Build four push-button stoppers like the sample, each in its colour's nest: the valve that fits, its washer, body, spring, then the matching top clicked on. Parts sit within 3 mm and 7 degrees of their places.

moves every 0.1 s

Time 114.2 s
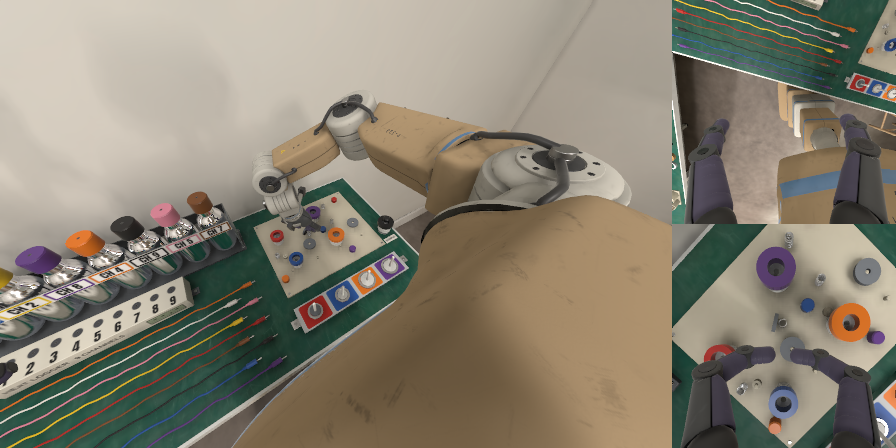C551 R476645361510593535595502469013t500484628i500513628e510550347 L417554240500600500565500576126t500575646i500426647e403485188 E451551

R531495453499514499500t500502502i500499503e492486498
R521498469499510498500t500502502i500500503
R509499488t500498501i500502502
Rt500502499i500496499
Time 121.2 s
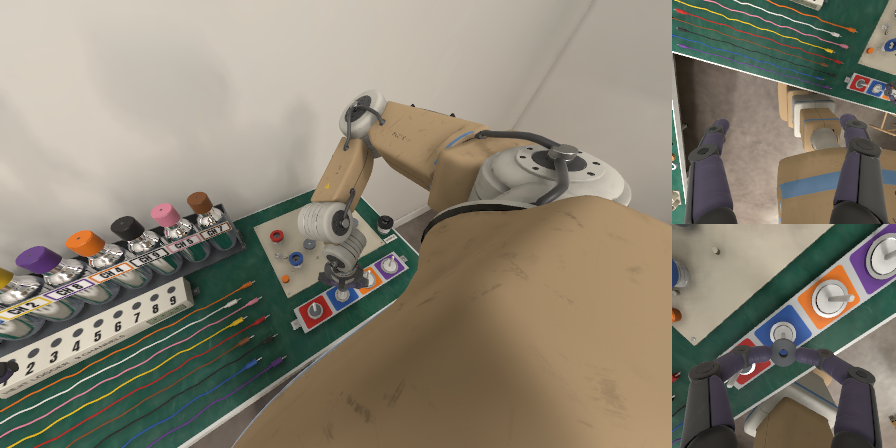C551 R505648315502599512599500485023t500479630i500519630e517551350 L417554241500600500565500576126t500575646i500426647e403485188 E451551

R501500500
R501501501
R501504501
R501508500
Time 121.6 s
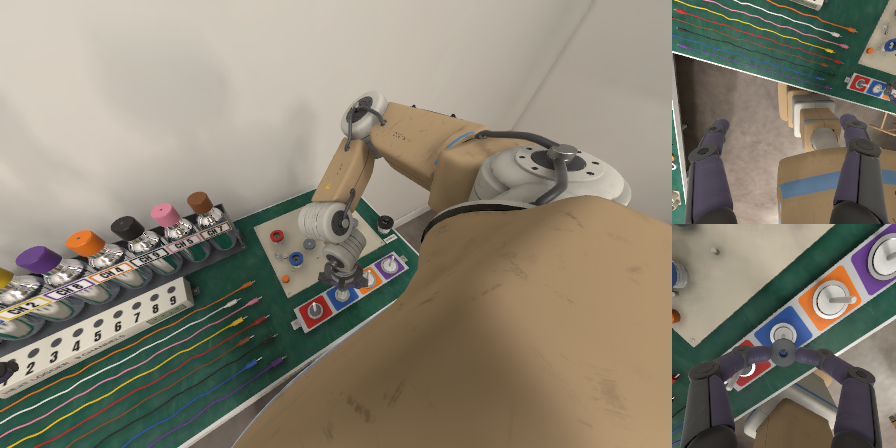C551 R505648315502599512599500485023t500479630i500519630e518552350 L417554241500600500565500576126t500575646i500426647e403485188 E451551

R501513499
R501518499
R501521499
R501522499
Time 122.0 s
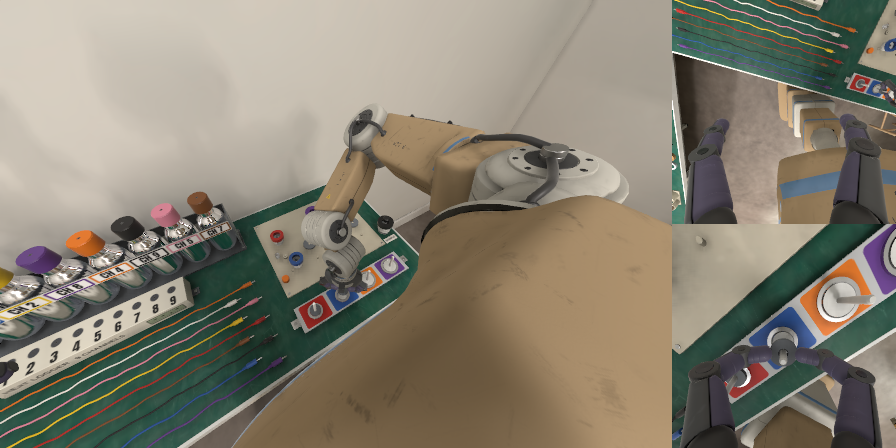C551 R505655315502599512599500485023t500479630i500519630e519558349 L417554241500600500565500576126t500575646i500426647e403485188 E451551

R500518499
R500512499
R501505499
hold
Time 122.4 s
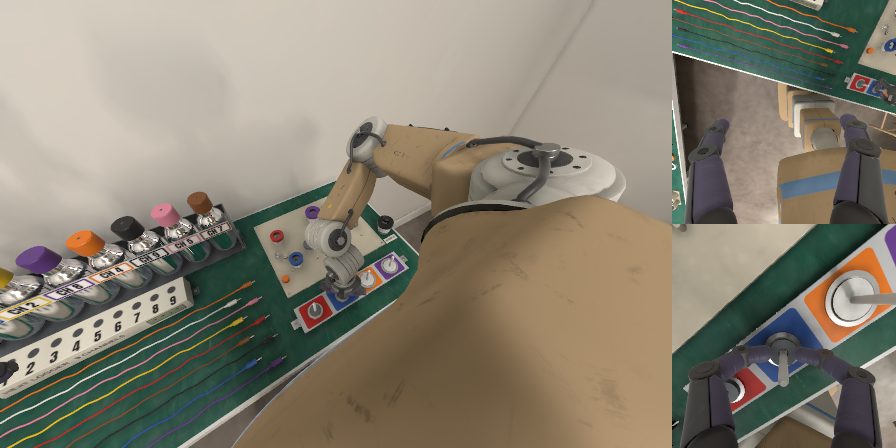C551 R505662315502599512599500485024t500479630i500519631e521562348 L417554241500600500565500576126t500575646i500426647e403485188 E451551

hold
hold
hold
R500499499
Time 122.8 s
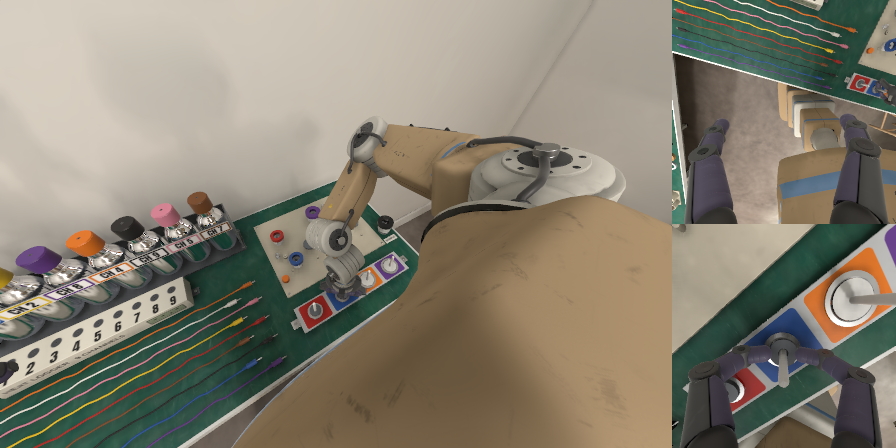C551 R505662315502599512599500485024t500479630i500519631e521562348 L417554240500600500565500576126t500575646i500426647e403485188 E451551

hold
R499499500
hold
hold
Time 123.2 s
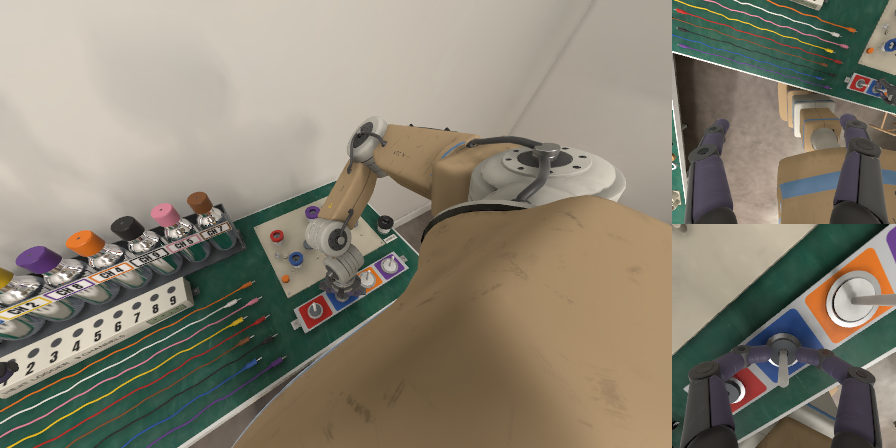C551 R505663316502599512599500485024t500479630i500520631e521562348 L417554241500600500565500576126t500575646i500426647e403485188 E451551

R501499499
Rt500504498i500494498
Rt500501499i500498499
R500498499t500499500i500501500
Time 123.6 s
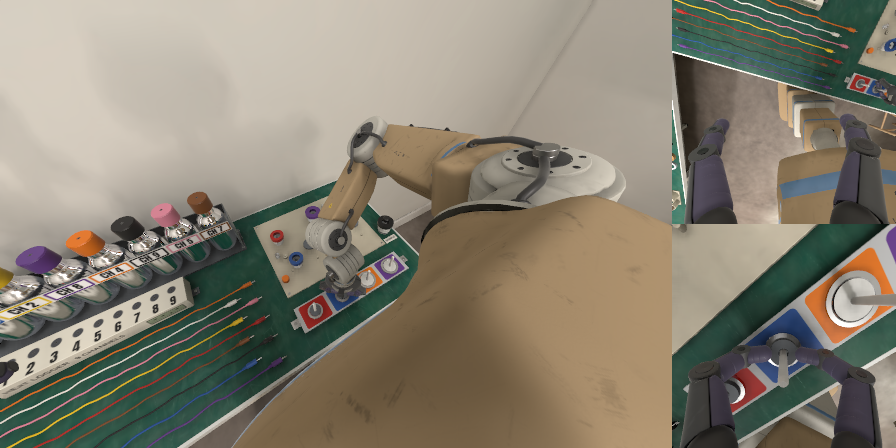C551 R505663316502599512599500485024t500479630i500520631e521562348 L417554241500600500565500576126t500575646i500426647e403485188 E451551

Rt500496500i500503500
R500495499t500494500i500506500
R501486499500501500500t500488502i500513502
R500476501
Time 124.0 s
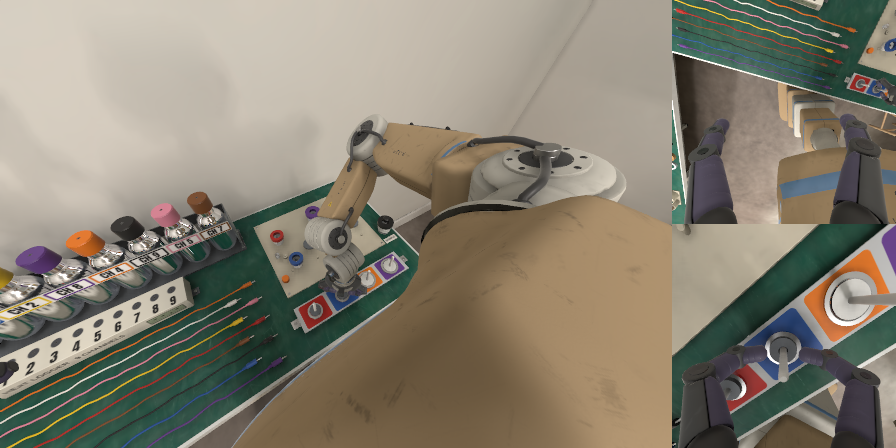C551 R505661315502599512599500485033t500474630i500523631e521561349 L417554241500600500565500576126t500575646i500426647e403485188 E451551

R493470510499502500500
R486470521498503500500
R479479534498504500500
R474488543498504500500
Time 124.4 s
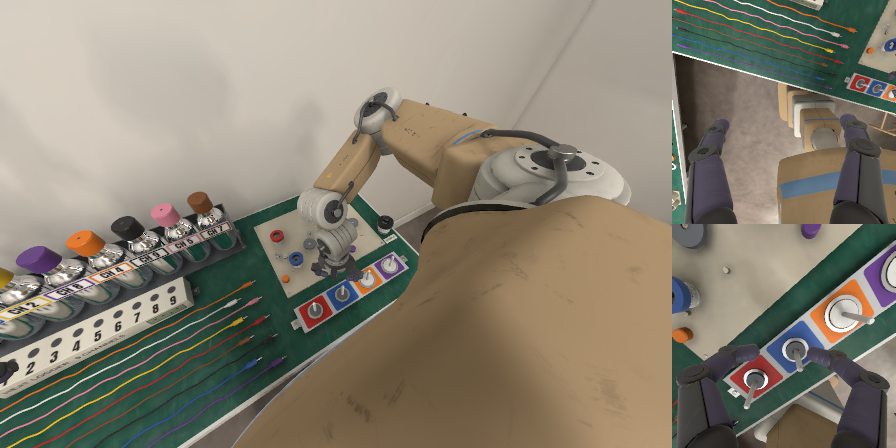C551 R500649324502600510598500480051t500466632i500533633e525550353 L417554241500600500565500576126t500575646i500426647e403485188 E451551

R471494546497504501500e510485505
R471497546497504501500e502490502
R471500546498503501500e494495499
R471503545498503501500
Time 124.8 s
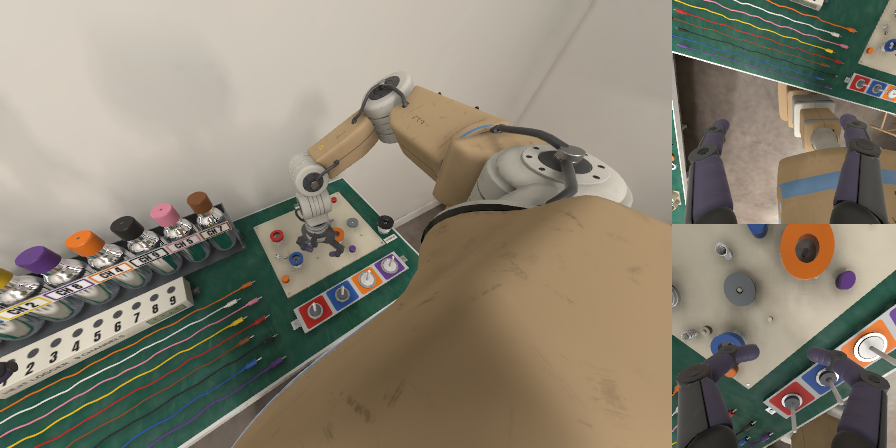C551 R489648341502600505597499475051t500466632i500533633e526545354 L417554240500600500565500576126t500575646i500426647e403485188 E451551

R473513542498504501500
R478523536499504501500
R486528524499504501500
R493528513499504502500
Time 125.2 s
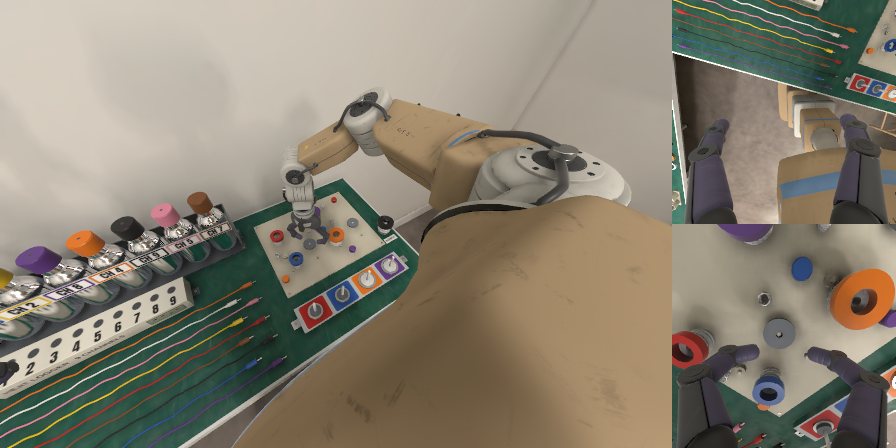C551 R478657359501600501595499470051t500466632i500533633e518552350 L417554240500600500565500576126t500575646i500426647e403485188 E451551

R498521504
R500512500
R501505499
hold
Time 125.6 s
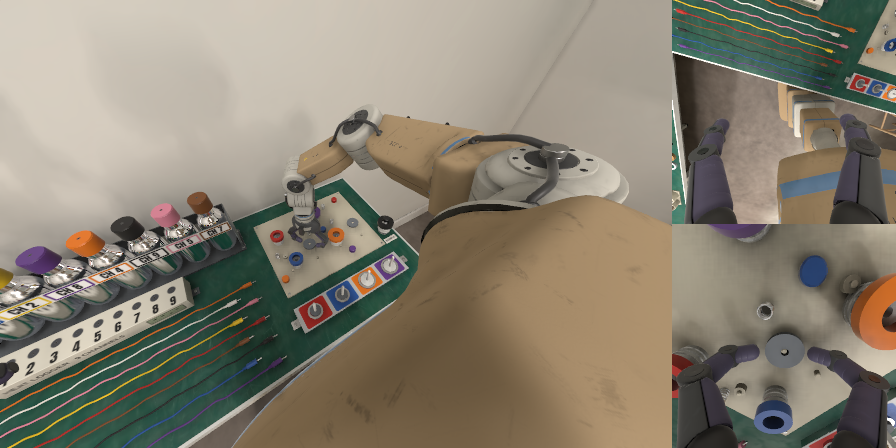C551 R477664361500600500595500468051t500466632i500533633e516557348 L417554240500600500565500576126t500575646i500426647e403485188 E451551

hold
hold
R501499498t500513498i500489498
R501500498
Ri500490498
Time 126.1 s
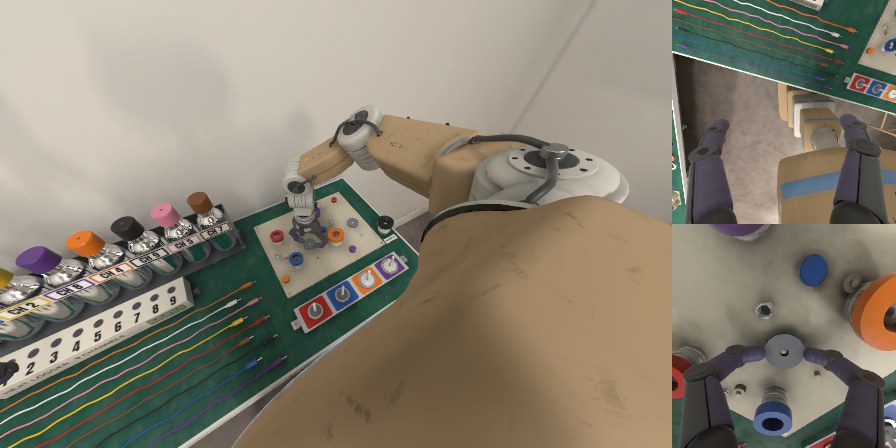C551 R477664360500600501595500468037t500474631i500528632e516557348 L417554240500600500565500576126t500575646i500426647e403485188 E451551

R500500499t500501498i500497498
Rt500503498i500494497
R501499499t500505497i500490496
Rt500506498i500490496
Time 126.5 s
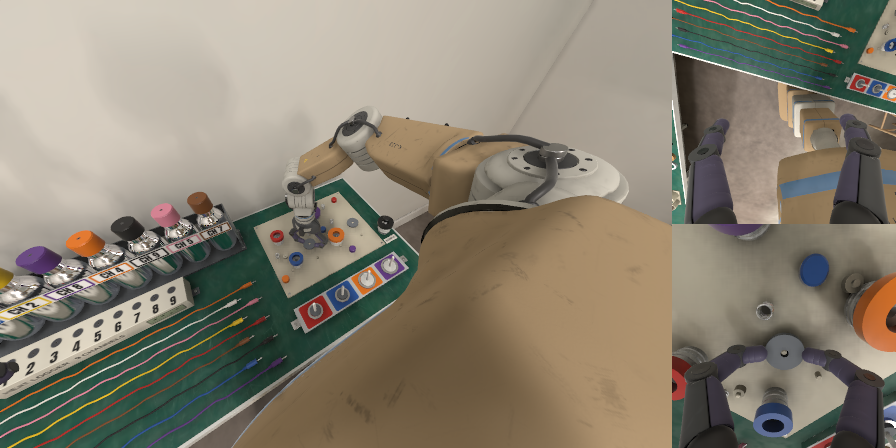C551 R477665360500600501595500468035t500474630i500526631e516557348 L417554240500600500565500576126t500575646i500426647e403485188 E451551

R501497499
R501493499
R501487498
R503477497
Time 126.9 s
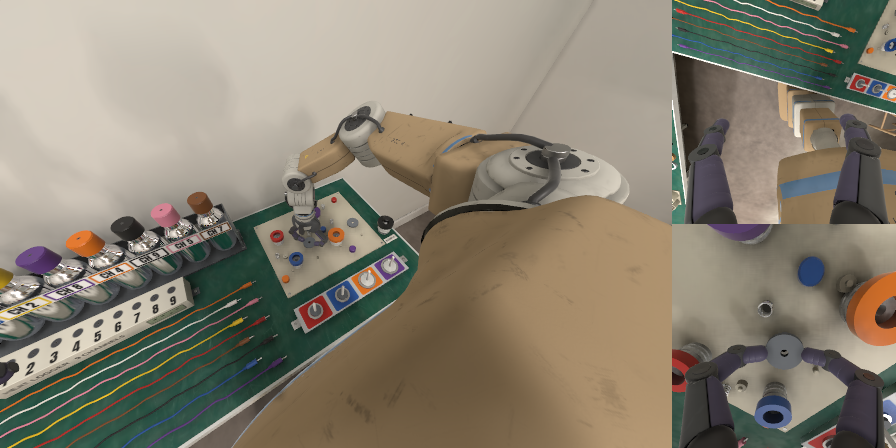C551 R477661360500600501595500468035t500474630i500526630e517556349 L417554240500600500565500576126t500575646i500426647e403485188 E451551

R507469494499501500500
R517466488
R527468480
R535476475
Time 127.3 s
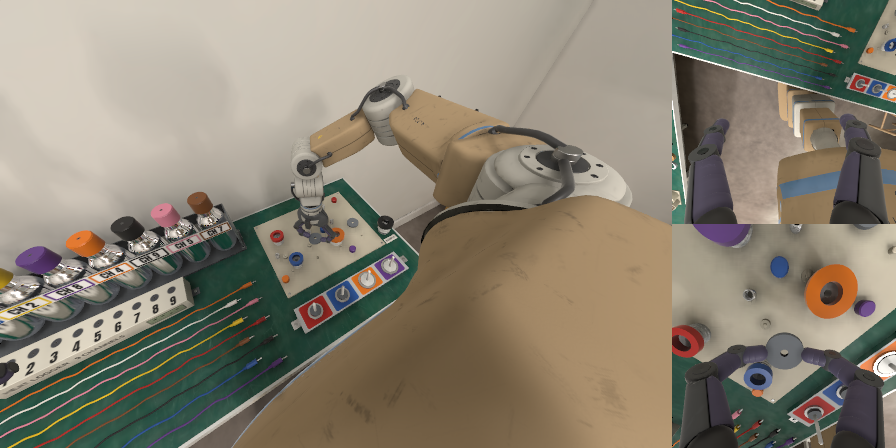C551 R483650356499600500594501467035t500474631i500526630e527547354 L417554240500600500565500576126t500575646i500426647e403485188 E451551

R539484473
R540491471e530492505
R540495470e528495503
R540498470
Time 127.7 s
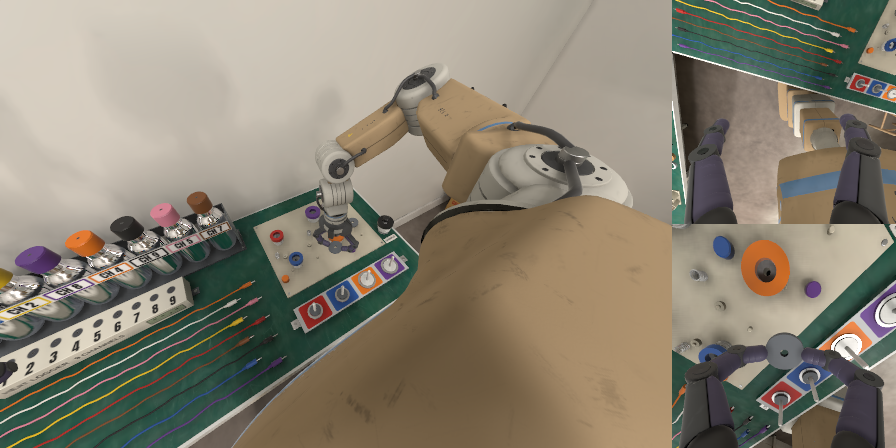C551 R502645343499600500594501467035t500474631i500526630e542543356 L417554240500600500565500576126t500575646i500426647e403485188 E451551

R540498471
R540499471
R540500471
R534501475
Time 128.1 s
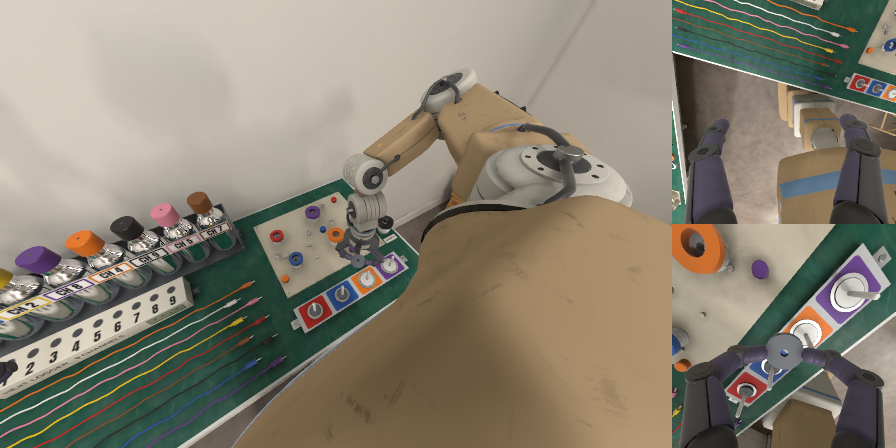C551 R518645331500600500594500467035t500474631i500526630e554545355 L417554240500600500565500576126t500575646i500426647e403485188 E451551

R527502479
R517504487
R508505493
R502503497
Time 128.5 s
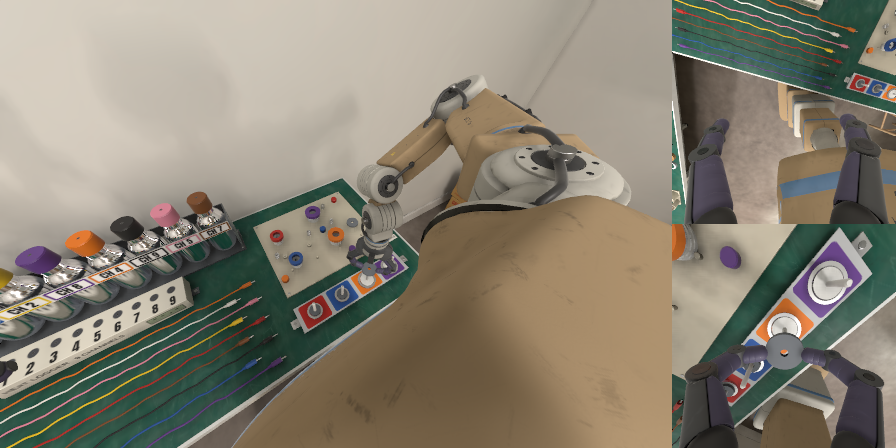C551 R524648326500600500594500467035t500474631i500526630e560547354 L417554241500600500565500576126t500575646i500426647e403485188 E451551

hold
hold
hold
R500500500
R500502501
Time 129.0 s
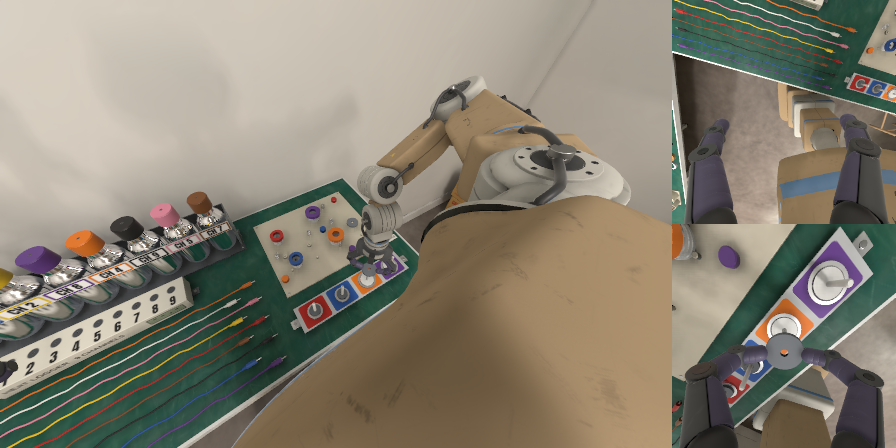C551 R524648327500600500594500467035t500474631i500526630e560547354 L417554241500600500565500576126t500575646i500426647e403485188 E451551

R501505500
R500508499t500506497i500492498
R500513499e498511498
R500518499
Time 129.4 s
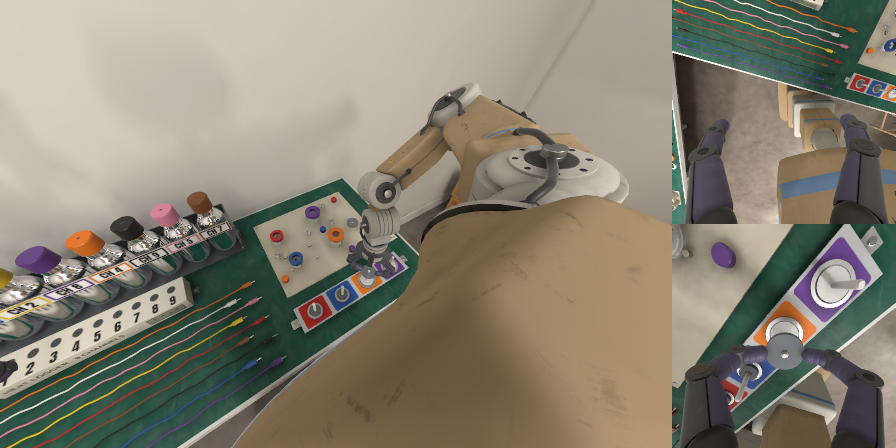C551 R524653327500600500594500467035t500475630i500526631e559550354 L417554241500600500565500576126t500575646i500426647e403485188 E451551

R501522499
R500522499
R500517498
R500511498
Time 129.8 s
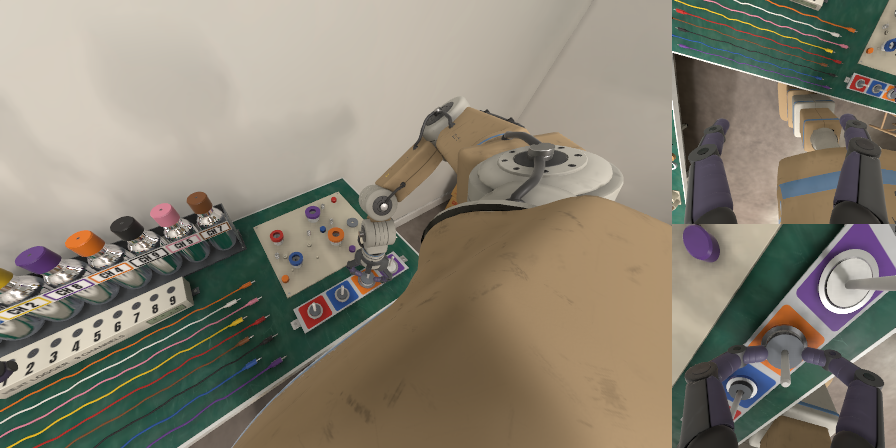C551 R524662327500600500594500467035t500475630i500527631e557555353 L417554241500600500565500576126t500575646i500426647e403485188 E451551

R501504499
hold
hold
hold
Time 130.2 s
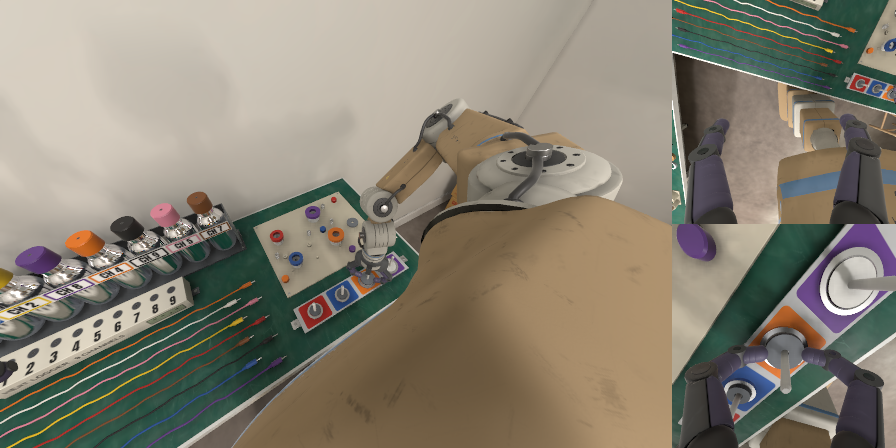C551 R524663327500600500594500467035t500475630i500526631e558556353 L417554241500600500565500576126t500575646i500426647e403485188 E451551

R500498499t500503499i500495499
Rt500499500i500499500
R500497499t500498500i500502500
R500495499t500496500i500504500
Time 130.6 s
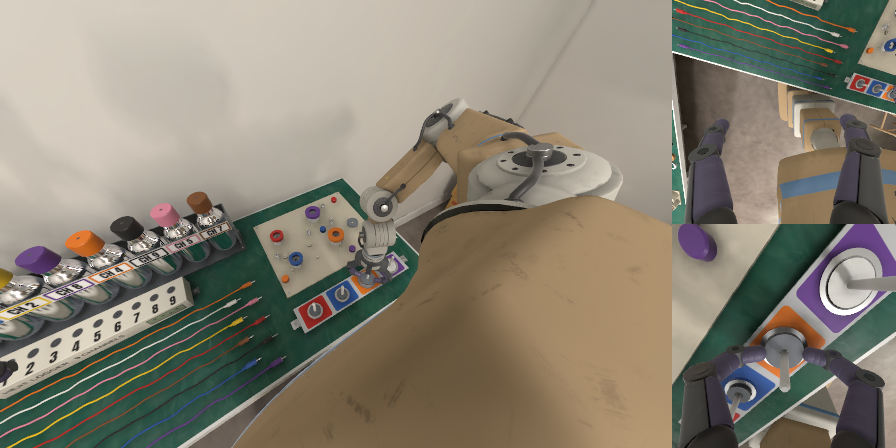C551 R524663327500600500594500467037t500473630i500527631e558556353 L417554241500600500565500576126t500575646i500426647e403485188 E451551

R500486499501499500500t500493502i500507502
R500476501t500493502
R498470510502498499500t500496501i500503501
R496470522502497499500
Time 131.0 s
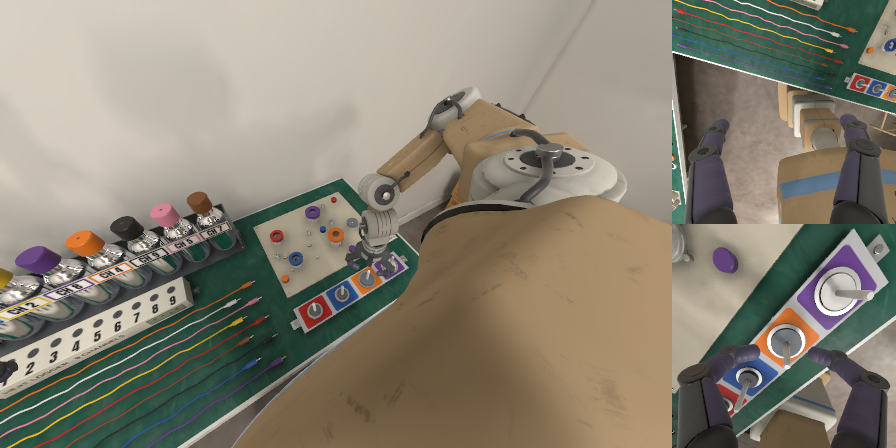C551 R524654329500600501595500469051t500466632i500534633e560551354 L417554241500600500565500576126t500575646i500426647e403485188 E451551

R494478535502497499500
R494487544502497499500
R493494547502497499500
R493496548503497499500
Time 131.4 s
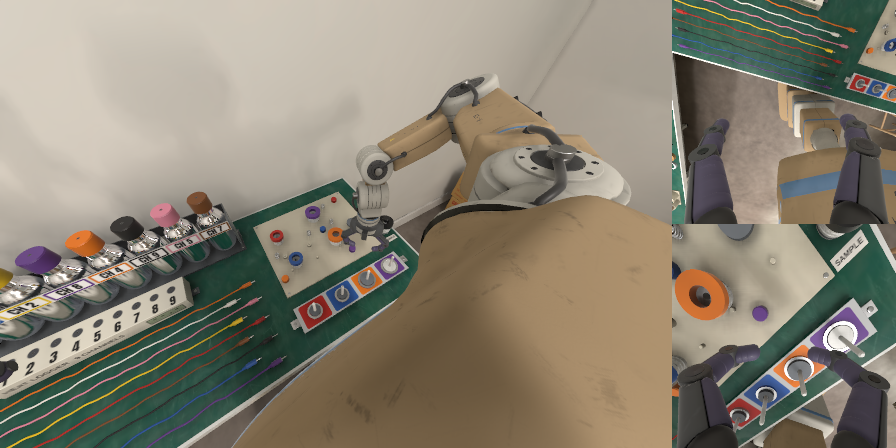C551 R521648349501600504596500474050t500466632i500533633e563546354 L417554241500600500565500576126t500575646i500426647e403485188 E451551

R492497548503496499500e491494503
R493498547503496500500e488496503
R493500547503497500500e486498503
R493504546503497499500
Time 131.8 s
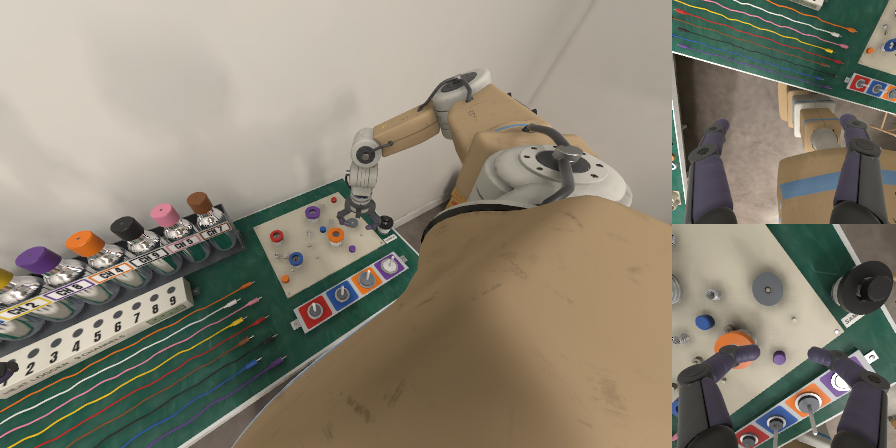C551 R518649370502600507598500478050t500466632i500533633e559545355 L417554240500600500565500576126t500575646i500426647e403485188 E451551

R493513543503497499500
R494522538503497500500
R497527525504497500500
R499527513504497500500
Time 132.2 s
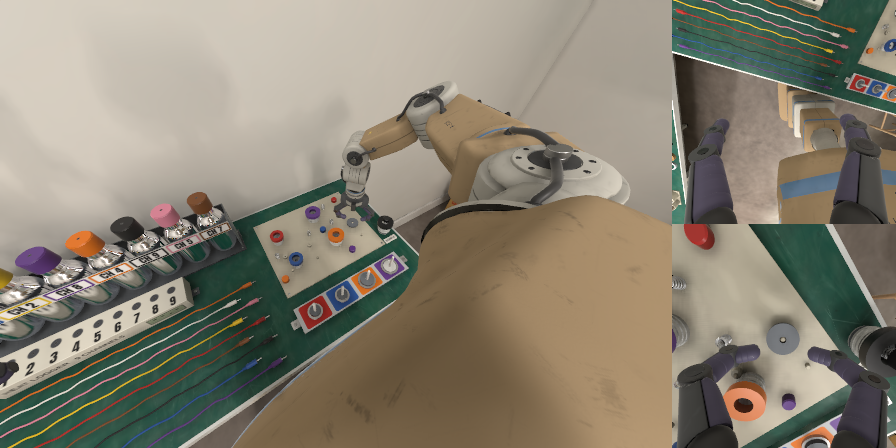C551 R516659384502599510599500483050t500466632i500533633e549550355 L417554240500600500565500576126t500575646i500426647e403485187 E451551

R500520503
R500511499502499500500
R500505498
hold
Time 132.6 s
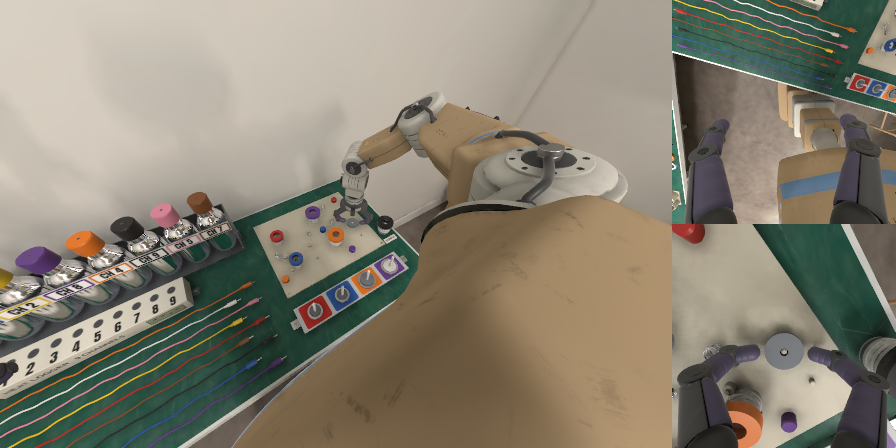C551 R516664385502599512599500484050t500466632i500533633e546554354 L417554240500600500565500576126t500575646i500426647e403485188 E451551

hold
hold
R501499499t500512498i500488497
R500500499
R500500499i500490498
